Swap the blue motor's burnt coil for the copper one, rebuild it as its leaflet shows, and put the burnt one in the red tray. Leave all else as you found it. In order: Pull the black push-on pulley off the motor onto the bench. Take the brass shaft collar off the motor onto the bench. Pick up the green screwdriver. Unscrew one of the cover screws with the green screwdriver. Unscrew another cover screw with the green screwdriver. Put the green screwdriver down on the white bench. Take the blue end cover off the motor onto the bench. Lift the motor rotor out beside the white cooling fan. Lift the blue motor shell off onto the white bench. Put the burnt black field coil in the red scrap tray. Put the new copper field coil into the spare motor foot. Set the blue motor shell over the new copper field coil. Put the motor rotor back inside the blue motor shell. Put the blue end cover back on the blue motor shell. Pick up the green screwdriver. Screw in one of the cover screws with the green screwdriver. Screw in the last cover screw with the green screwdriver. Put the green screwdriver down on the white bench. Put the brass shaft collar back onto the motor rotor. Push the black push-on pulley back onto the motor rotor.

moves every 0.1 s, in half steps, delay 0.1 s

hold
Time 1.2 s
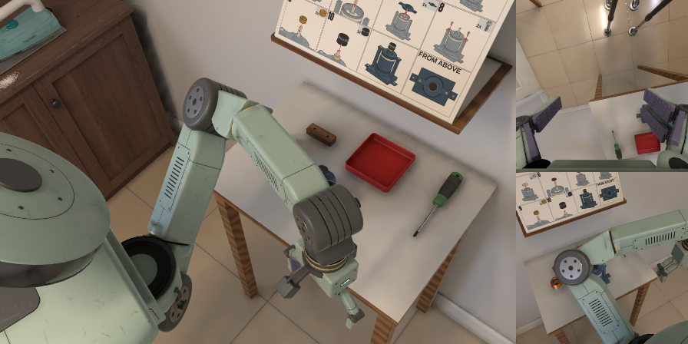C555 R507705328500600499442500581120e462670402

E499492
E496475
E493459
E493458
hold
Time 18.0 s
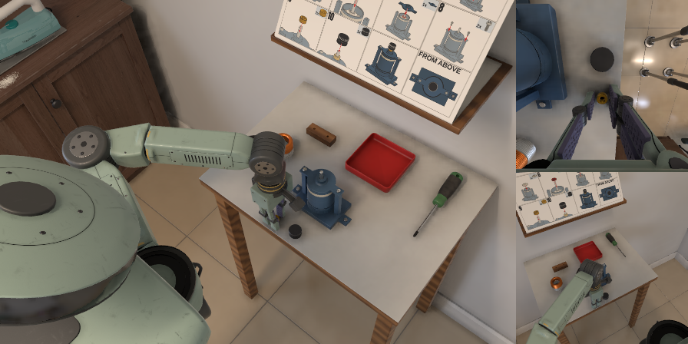C555 R483765401500600500434500425030e393701404

hold
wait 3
R503484500504498496515
R507466499508494491500
R511450498511490485500
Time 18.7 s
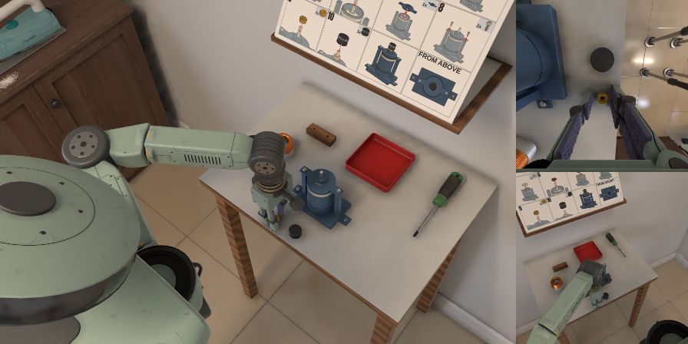C555 R484762401502600502435503424031e392699403

R517438498512486481500
R528418499516478475500
R540402499517470471500
R552400501516464470500
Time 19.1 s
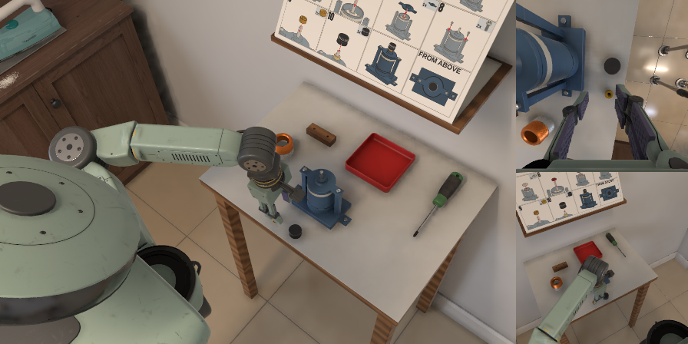C555 R487750401514598511444517419044e389695401

R565406504514460471500
R580424506510458472500
R594442509504456475500e582466531
R606466513498458477500e601488544
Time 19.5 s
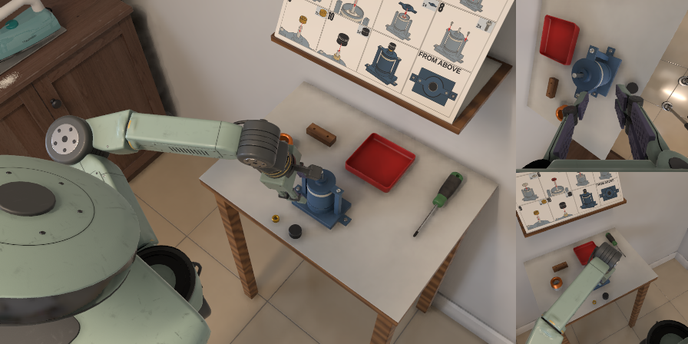C555 R500731401527592527474534410044e395684400

R610488515495460480500e613514552
R610508515493460480500e611518543
R610520512490462480500
R608530513488466481500
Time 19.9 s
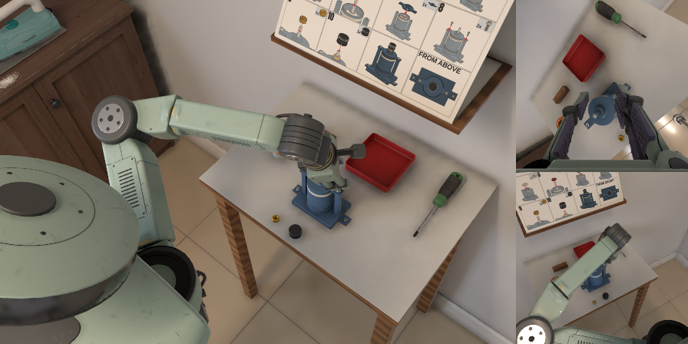C555 R525728405532589533511531406044e422685411

R608536513488466481500
R608544510490468480500
R606548507490470480500
R602552506490472480500
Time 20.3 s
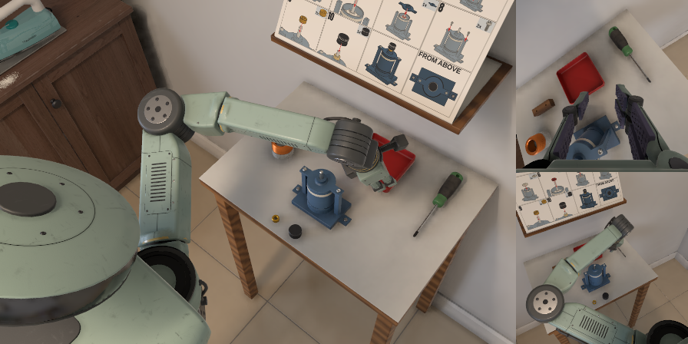C555 R548736407535587534537521409044e443688414

R600556507490472480500
R600562507488472484500
R593562505488472487500
R575554506489478491500
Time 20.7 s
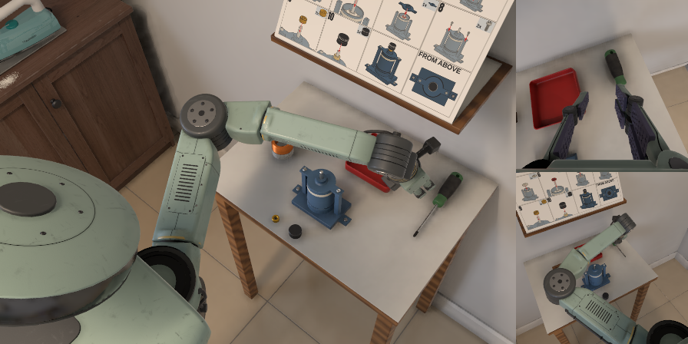C555 R569747408538586534557508418044e461696413

R555544504490484495500
R528524504496490498500
hold
hold
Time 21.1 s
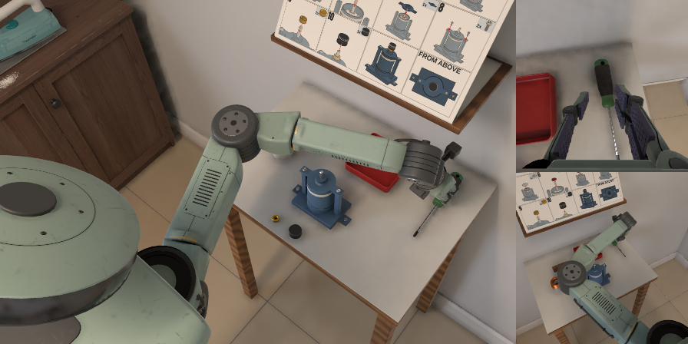C555 R578755409537587534565502424044e468700412

R499502501500502500500
hold
hold
R518512511496494501500
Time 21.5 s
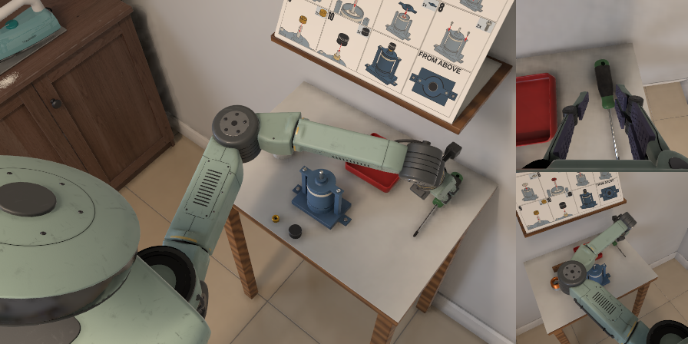C555 R578755409537587534565502424044e468700412

R534526520491488502500
R540536523481484515500
R531536520470482527500
R522528515466484534500
